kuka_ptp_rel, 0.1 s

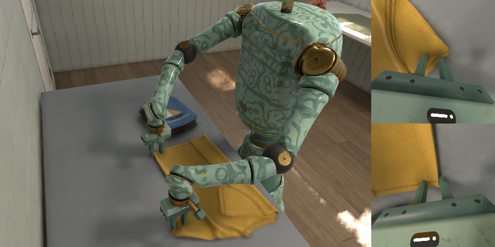R joints 78 -4 -112 46 112 -74 -27, 521 -2 814, 0 1 -100, 98 18 0, 30. L joints 46 29 -35 60 75 -105 -35, 539 343 814, 0 1 -100, 98 18 0, 28. Torso joints 377. Base. Camera 739 862 1641, -29 -74 -60, -94 33 5

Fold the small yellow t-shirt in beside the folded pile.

R: PTP_REL {A1 -0.11, A2 -0.17, A3 0.13, A4 -0.43, A5 0.41, A6 -0.50, A7 -0.19}
R: GRIP(24.4)
L: PTP_REL {A1 0.31, A2 -0.24, A3 0.04, A4 -0.73, A5 0.36, A6 -0.36, A7 -0.17}
L: GRIP(25.2)
